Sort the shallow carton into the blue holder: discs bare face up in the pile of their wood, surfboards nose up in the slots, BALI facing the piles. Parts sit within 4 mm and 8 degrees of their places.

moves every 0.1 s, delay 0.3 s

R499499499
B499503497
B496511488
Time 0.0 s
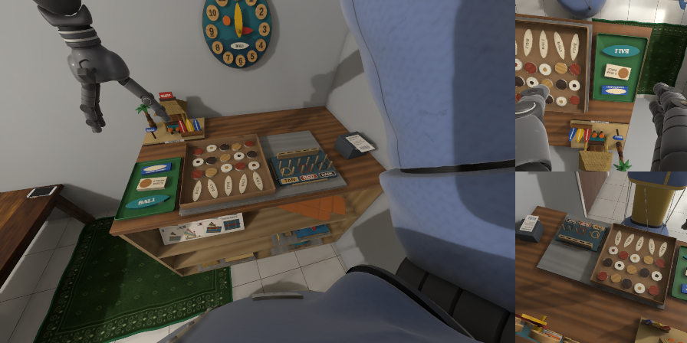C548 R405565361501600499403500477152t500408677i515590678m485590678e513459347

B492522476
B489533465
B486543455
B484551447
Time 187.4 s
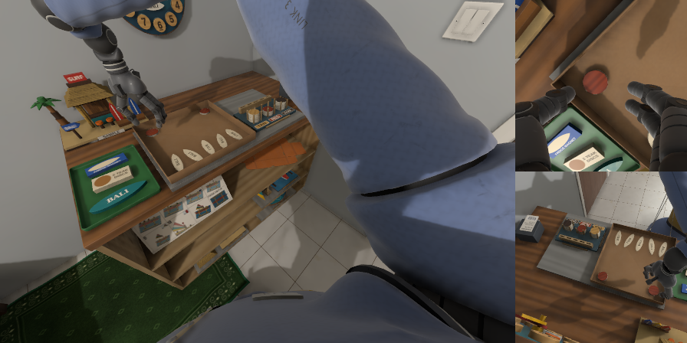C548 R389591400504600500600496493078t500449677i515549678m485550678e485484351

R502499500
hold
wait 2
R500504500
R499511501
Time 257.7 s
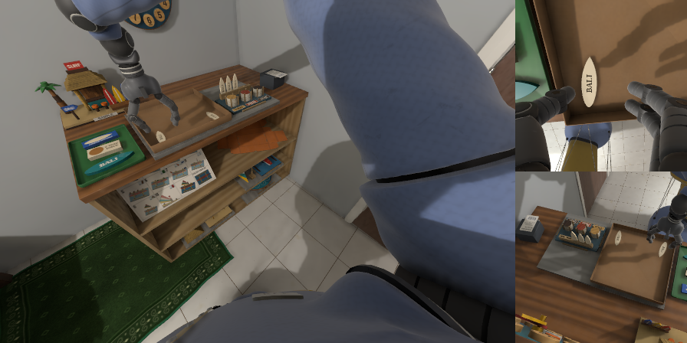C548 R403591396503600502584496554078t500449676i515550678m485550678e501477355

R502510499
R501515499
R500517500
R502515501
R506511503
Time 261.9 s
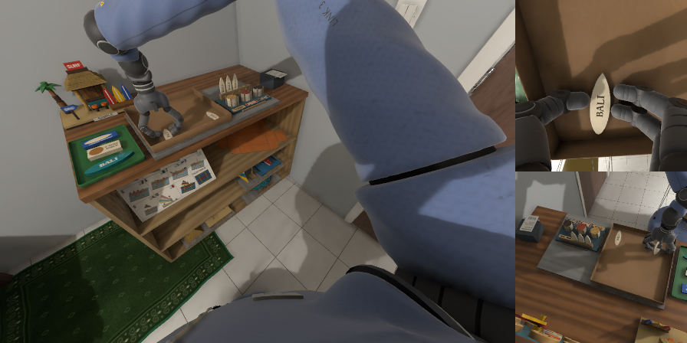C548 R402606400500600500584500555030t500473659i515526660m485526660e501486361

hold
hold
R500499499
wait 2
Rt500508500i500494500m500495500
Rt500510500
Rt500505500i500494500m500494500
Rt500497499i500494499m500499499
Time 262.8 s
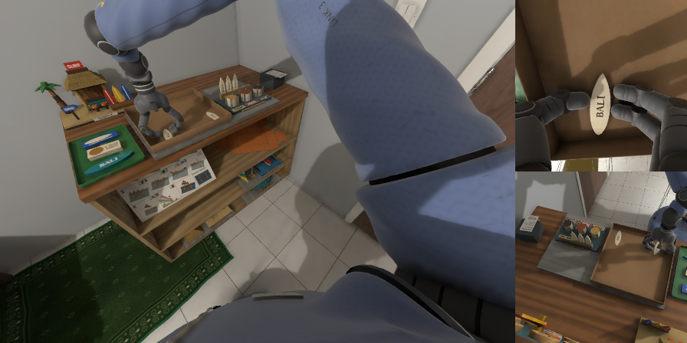C548 R402606400500600500584500555028t500474659i515525661m485525660e502486361

Rt500500498i500498499m500497498
Rt500506495i500496497m500494496
Rt500512494i500492496m500490496
Rt500513493i500491495m500489495
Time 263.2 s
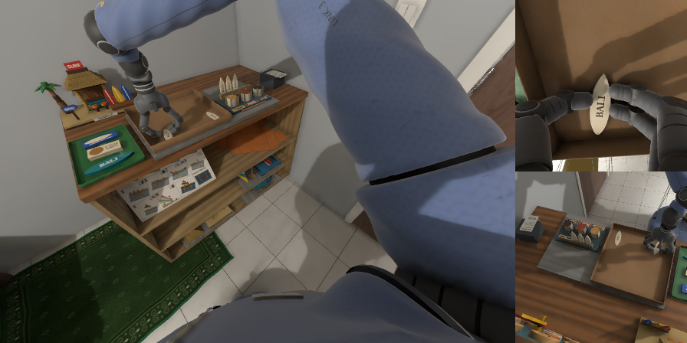C548 R402606400500600500584500555020t500477659i515518660m485522660e502486361

Rt500514493i500489495m500488495
hold
hold
R500493499
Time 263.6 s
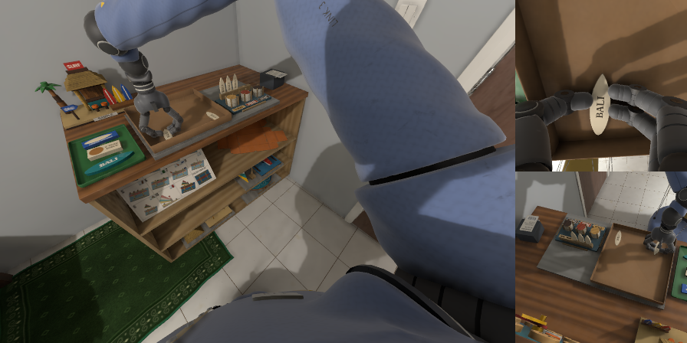C548 R402606400500600500584500555020t500477659i515518660m485521659e502486361

R500484499
R502471502501501501500
R506462507502501502500
R515465519505501505500
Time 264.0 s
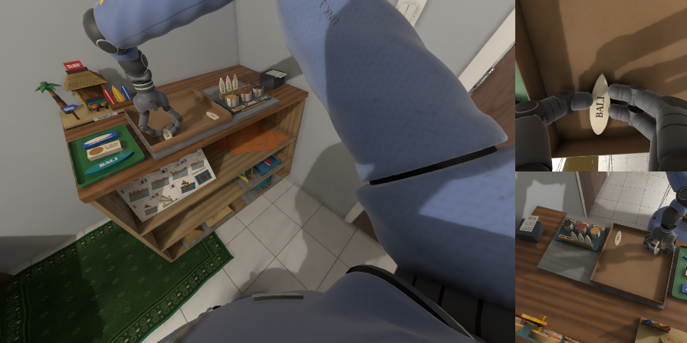C548 R402604400500600500584500555019t500477659i515518660m485521660e502486361

R523474530508502507500
R529482537510502509500
R531487538510502510500
R531489538510502510500e555499511
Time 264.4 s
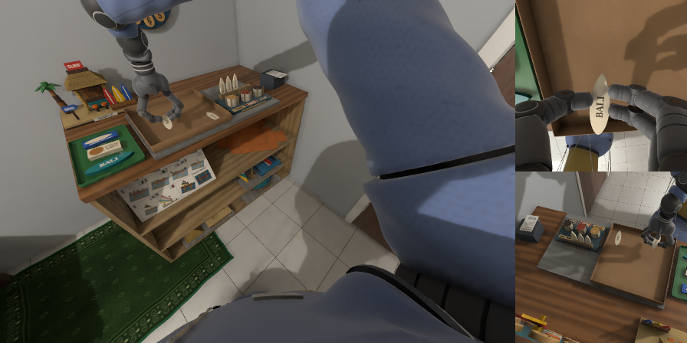C548 R408589409494600508585501553019t500477659i515518660m485521660e514477361

R532489538511502510500e555501509
R531490537511502511500e555505509
R532490538511503511500
R533490538511503511500
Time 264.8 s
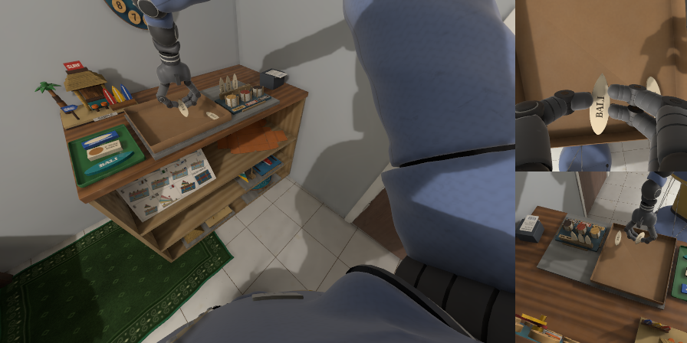C548 R421585426480595523586506551019t500477659i515518660m485521660e537475364

R533491537510502511500i500490495m500489496
R534492537510502511500
R533492537511502511500
R533492536511502511500
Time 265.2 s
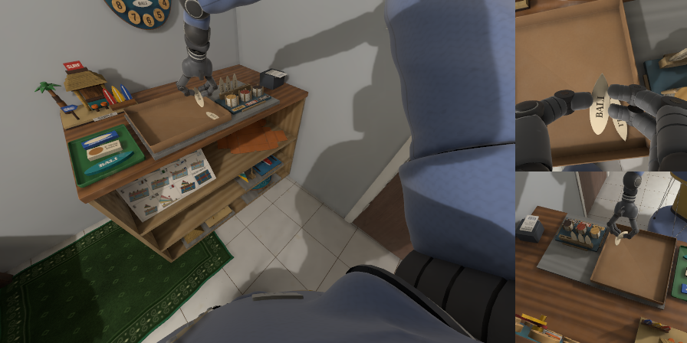C548 R435581443466586538586512549019t500477659i515518660m485521660e561479367

R534493536511502511500e549522501
R535493537511502511500e548524500
R535493537510501512500e548528499
R535494536510501512500t500513492i500491495
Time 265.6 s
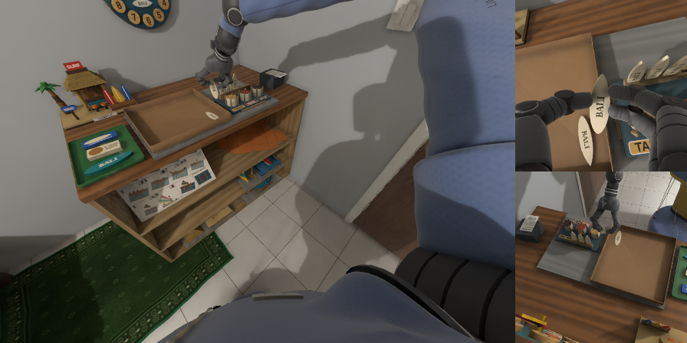C548 R449578459455573552585518549019t500477659i515518660m485521660e582486367

R535495536511501512500
R535494536511501512500
R535496537510501512500
R528497537508501510500
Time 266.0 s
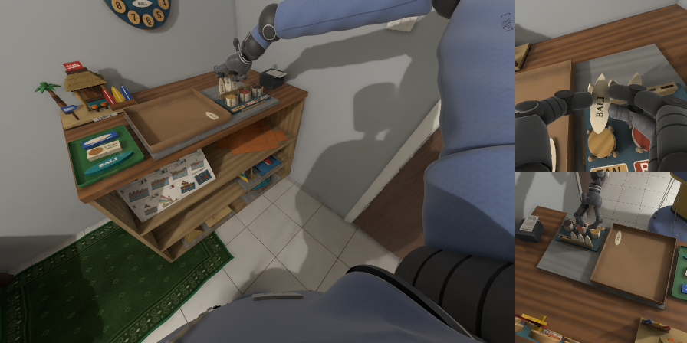C548 R464575476445556562583525551019t500477659i515518660m485521660e601498366

R520500537507501507500e508526505
R509504535e494519509
R500508530502500502500e485516512
R495509521
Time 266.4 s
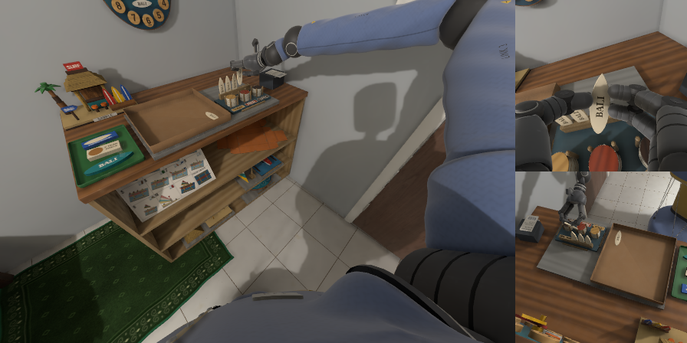C548 R476574493439540569580530552019t500477659i515518660m485521660e611510366

R495511511
hold
R499500499
hold
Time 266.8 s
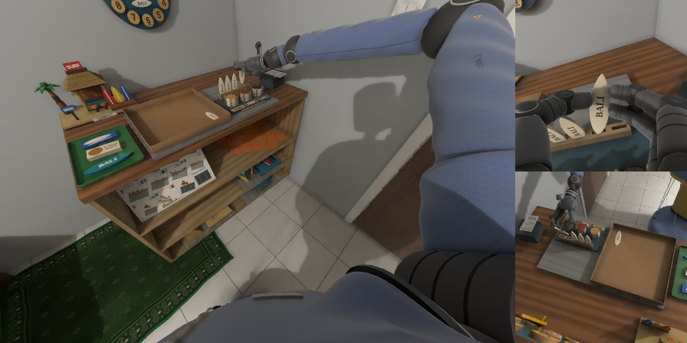C548 R476579503438538569579531553019t500477659i515518660m485521660e606515370

R499499499
hold
hold
hold
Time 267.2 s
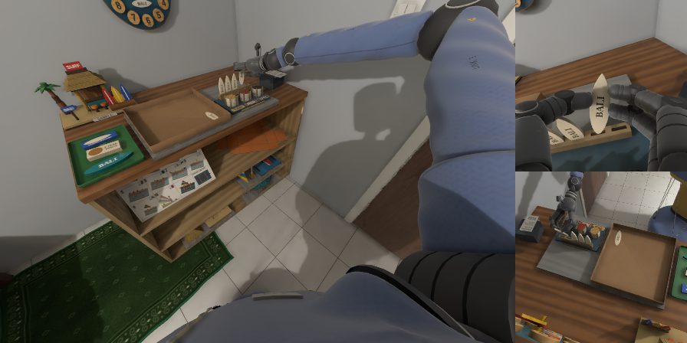C548 R476579503439538569579531553019t500477659i515518660m485521660e605515370

hold
R499498499
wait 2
R499498498
R499499499499500499500
R499502499498500499500
R498504500498500499500
R497505501
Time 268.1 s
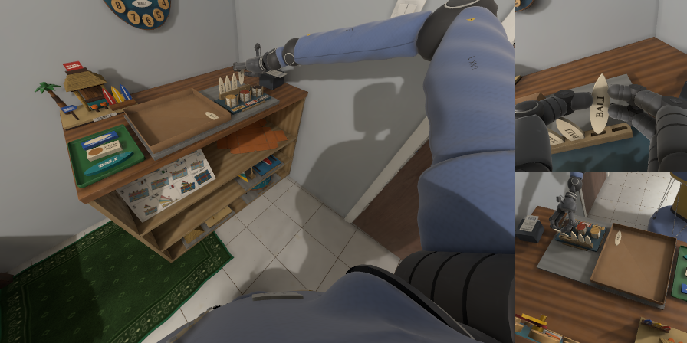C548 R476579503439539569579531553019t500477659i515518660m485521660e605515370

R497504501
R498503500
R499501499
R499499499
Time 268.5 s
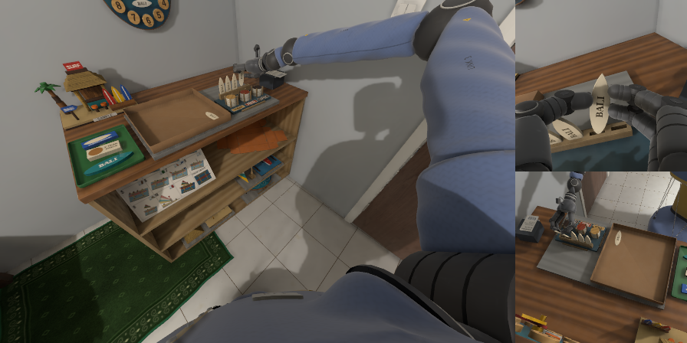C548 R475582504439541568579531552019t500477659i515518660m485521660e603516371

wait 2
R499498499
R498498499
R498498500
hold
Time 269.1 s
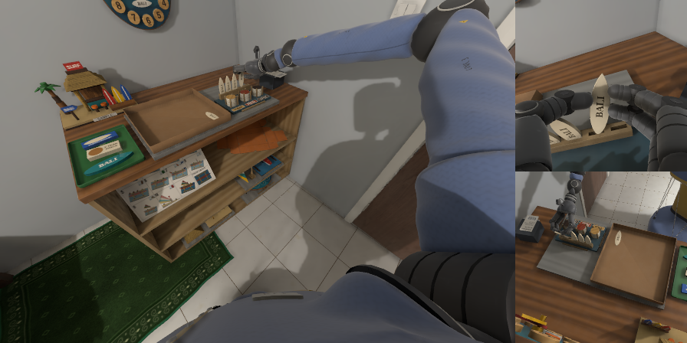C548 R475583504439541568579531552019t500477659i515518660m485521660e603516371

R500498498503500502500
R501499496505500504500
R503500494509500507500
R504499492513499509500
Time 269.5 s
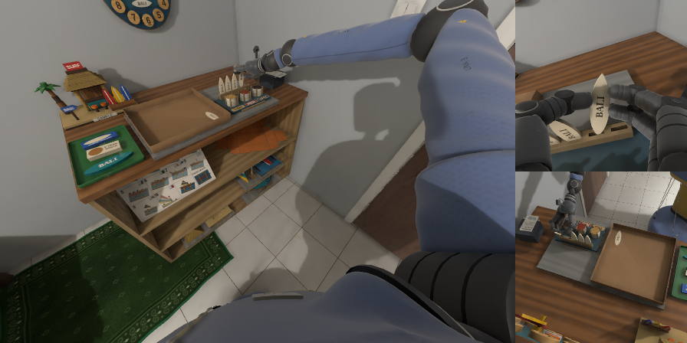C548 R475582504439539569579531553019t500477659i515518660m485521660e604517371

R505500490516499508500
R503500489517499506500
R500500489518499503500i500491496
R498501488517499499500
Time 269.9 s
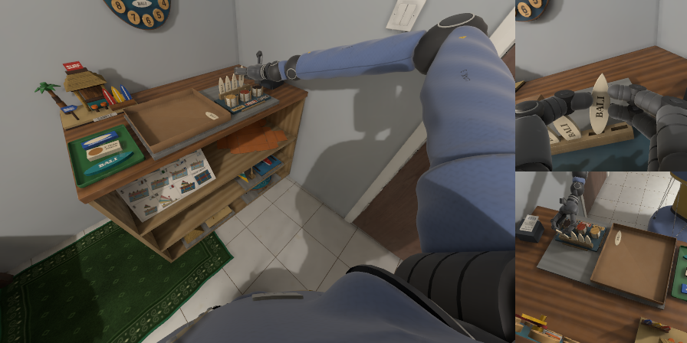C548 R476582501435521573575530558019t500477659i515518660m485521660e610526370

R496503489515499495500e495511504
R494504491513499493500e493505504
R494505493510499494500e493506504
R496505494507500496500e495506503
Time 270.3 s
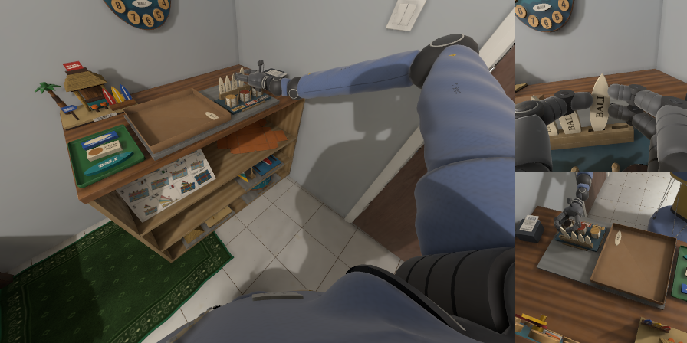C548 R476583497434505575575514565019t500477659i515518660m485521660e612532370

R497504495505500497500
R498501497
R499500498501500499500
hold
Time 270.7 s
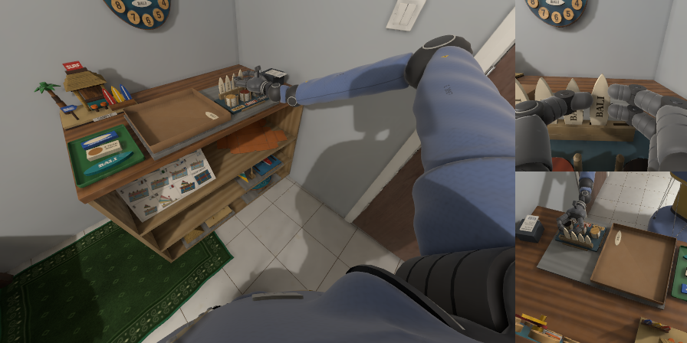C548 R474585495434501575575501566019t500477659i515518660m485521661e610533371

hold
hold
Rt500507496i500496498m500495497
Rt500501500i500499500m500499500
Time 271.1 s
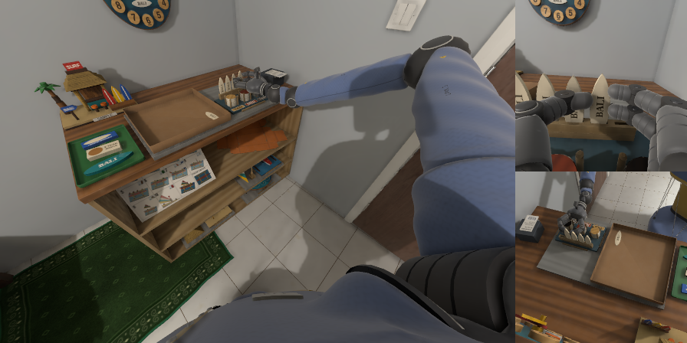C548 R474586495434501575575500566019t500477659i515518660m485521661e610533372

Rt500498500i500502500m500502500
Rt500497500i500503500m500503500
Rt500495500i500505500m500504500
Rt500498500i500505500m500502500
hold
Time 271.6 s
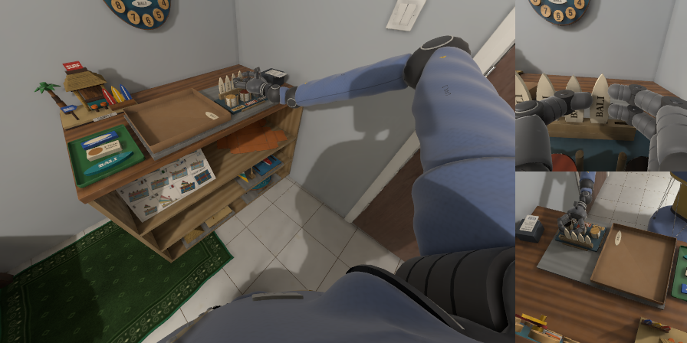C548 R474586495434501575575500566022t500476659i515519660m485522661e610533372

hold
hold
hold
R500498498
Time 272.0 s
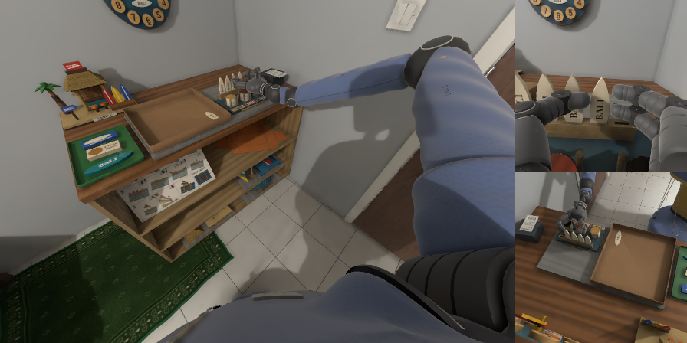C548 R474586495434501575575500566028t500474659i515524660m485524661e610533372

R504496494499500499500
R508492490498500498500
R510484487493500493500
R509479487487499489500
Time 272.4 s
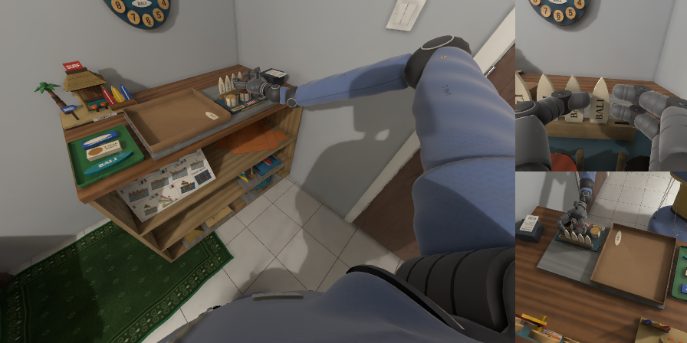C548 R475586494434502575575500566028t500474659i515524660m485524661e611532371

R507479489487499489500
R505486492491500491500
R503493496495500495500
R501497499
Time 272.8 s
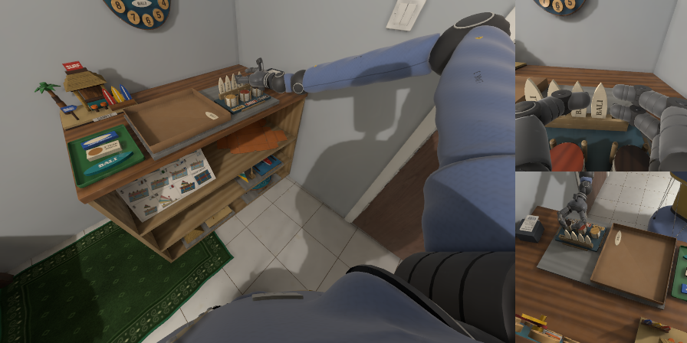C548 R479579489435520573574500567028t500474659i515524660m485524661e617519365

hold
hold
hold
hold
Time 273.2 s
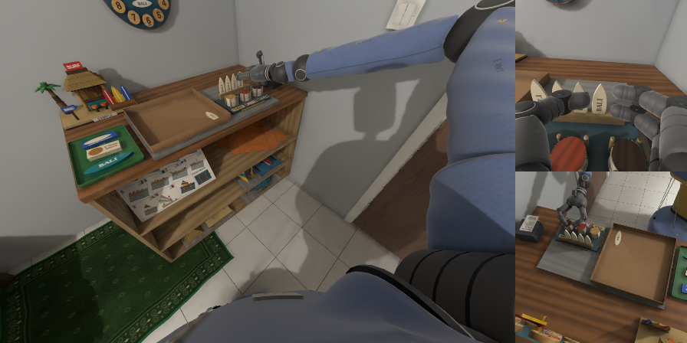C548 R480578488435525572574500567028t500474659i515524660m485524661e617515364

hold
R499498499
hold
hold
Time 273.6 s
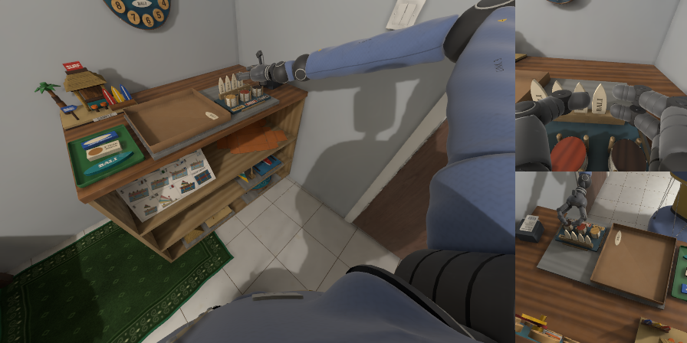C548 R480578488435526572574500567028t500474659i515524660m485524661e617515364

hold
R498495496497501501500t500498500i500502500m500502500
R497492494493503503500t500490501i500511500m500511500
R494491490487504506500t500487507i500519513m500519513e497491499
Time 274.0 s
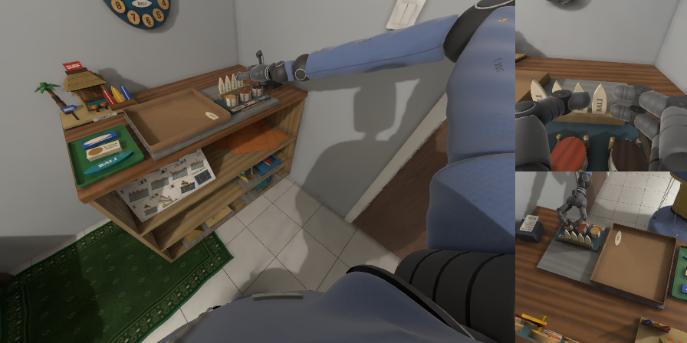C548 R480578488435526572574500567028t500474659i515524660m485524661e617515364

R491493487481506508500t500479517i500522518m500522517
R488493485477508509500i500515514
R488496484476509509500
R489496484477510510500t500496503
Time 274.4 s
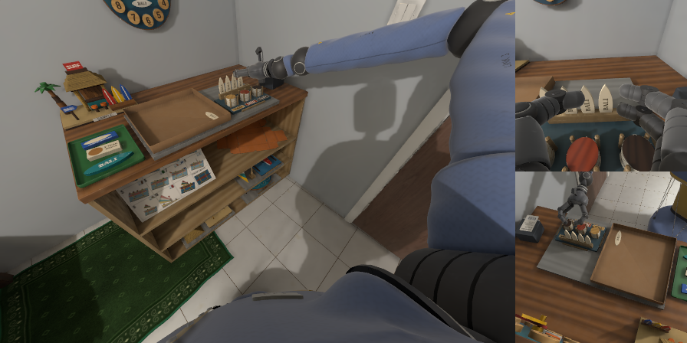C548 R478576485437533570578518560061t500459668i515543672m485543672e616511363

R489496484477511509500
R488496484476512509500
R488496484477513508500e483490505
R488498484477514507500e481489505
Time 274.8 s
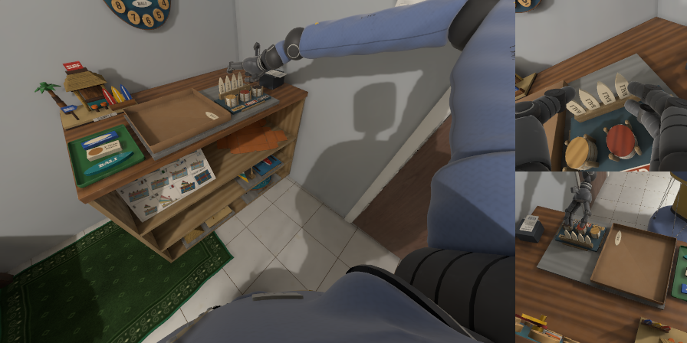C548 R473575478441548565580548537078t500449677i515549678m485549678e613507364

R488497484478515507500e480491506
R489498484478516507500e479493507
R488497484478516507500
R488497484479517506500
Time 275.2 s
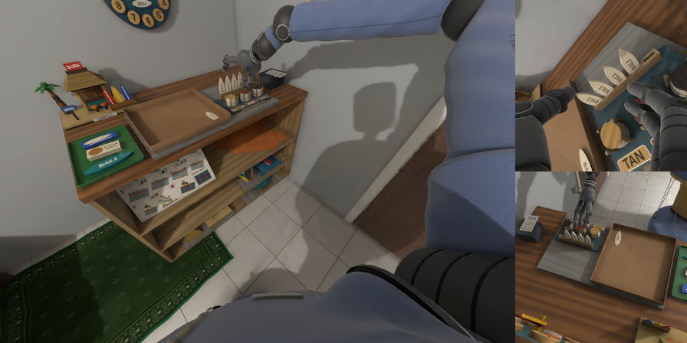C548 R469575472447562558577564500078t500448677i515549678m485549678e606503366

R488497484480518505500
R488498484481518504500
R488498485481519504500
R488498485481520503500
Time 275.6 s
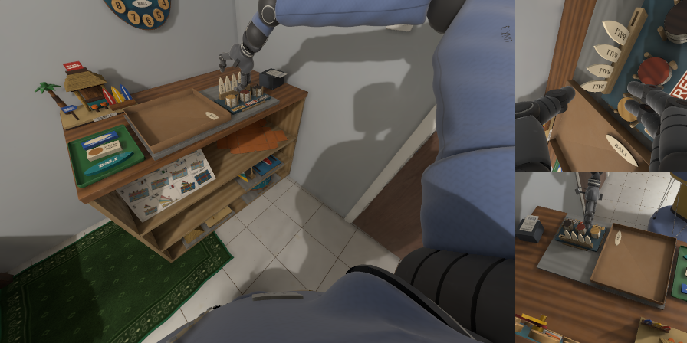C548 R464575465454574549565566461078t500448677i515549678m485549678e597500368

R489498485481521503500e469494507
R488498483482521502500
R488498484483521501500
R488498485484522500500
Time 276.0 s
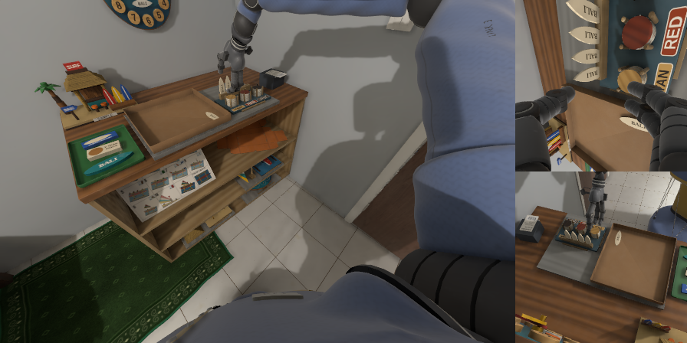C548 R460575458463584539544553427078t500448677i515549678m485549678e586498371

R488498484484522500500
R488499484485523499500e465494503
R488498484485523499500e462483498
R487497484486523498500e459476493
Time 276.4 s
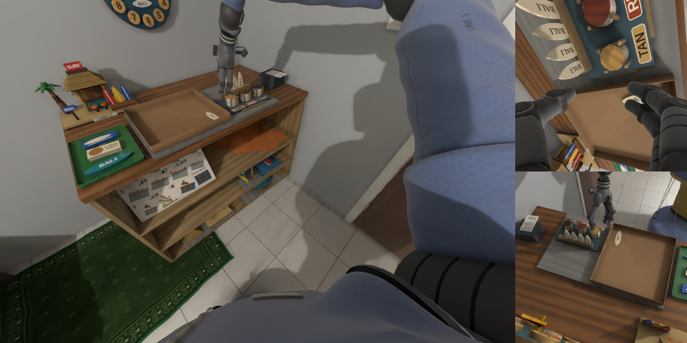C548 R456575452472592527515532407078t500448677i515549678m485549678e573496373

R488497484487524497500e457476492
R488498484487525496500e455479491
R489499485488525495500e454481490
R488501485489524495500e453484490
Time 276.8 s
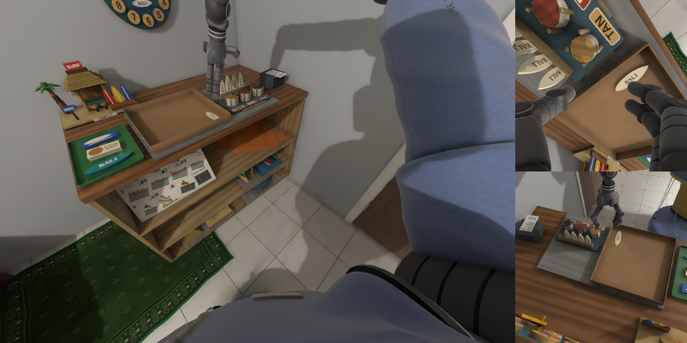C548 R451575445482597515481512403078t500448677i515549678m485549678e558486371

R487503483490524494500e453487489
R487511482492521494500e459496493
R487519481494517495500e468502497
R489526483496510497500e480506500
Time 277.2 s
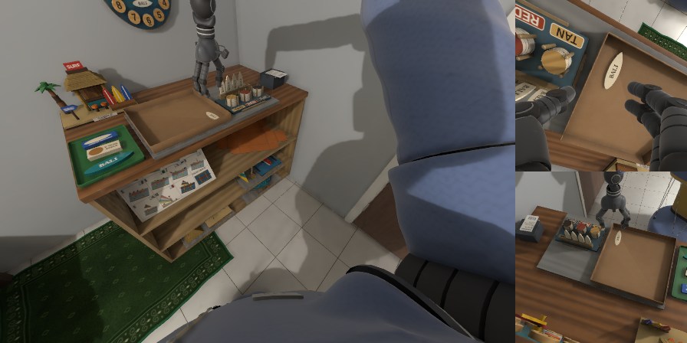C548 R446576438493600503447499416078t500448677i515549678m485549678e539478366

R491528486e491510504
R494523490
R495516492
R497507495
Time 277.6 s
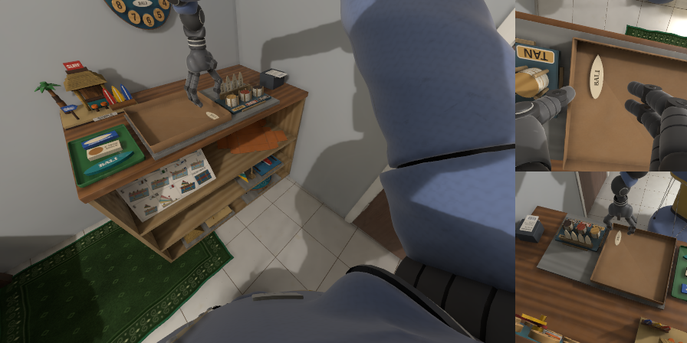C548 R442586432498600497433497426078t500448677i515549678m485549678e531479366

hold
hold
hold
hold
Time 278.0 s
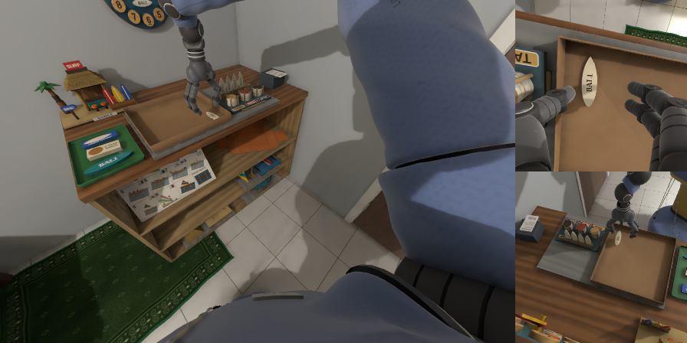C548 R441591430498600497434497425078t500448677i515549678m485549678e532481367

hold
hold
R500500499
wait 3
R499504499
R499511499
